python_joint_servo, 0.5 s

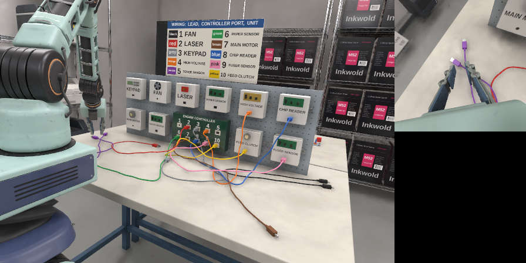R joints -32 44 8 107 4 -8 -13, 521 414 53, 43 42 -80, 70 -71 0, 29. Torso joints 416. Base. Camera -257 -544 369, 85 46 -24, 49 -87 7
arm.servo_j([-0.556, 0.774, 0.146, 1.868, 0.074, -0.137, -0.226])
arm.gripper.move(0.029)
torso.move(0.416)
base.move(0.000, 0.000, 0.000)

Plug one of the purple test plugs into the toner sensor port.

arm.servo_j([-1.088, 0.941, -0.421, 1.646, 0.596, -0.097, -0.034])
